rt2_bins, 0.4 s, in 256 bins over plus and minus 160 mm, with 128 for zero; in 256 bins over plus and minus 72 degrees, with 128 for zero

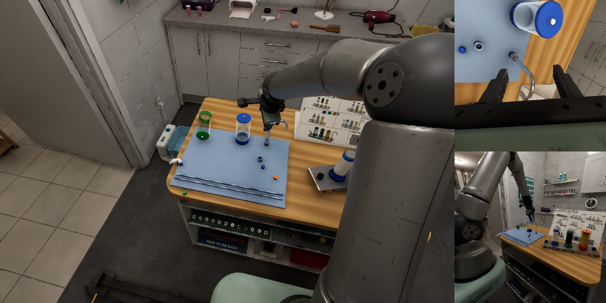R 616 169 185, 45 8 -89, 82 34 45, 67. Base. Camera 7 167 713, 63 14 -77, 22 -98 0

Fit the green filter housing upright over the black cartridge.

0 129 205 119 107 119 166 99 128 128 128
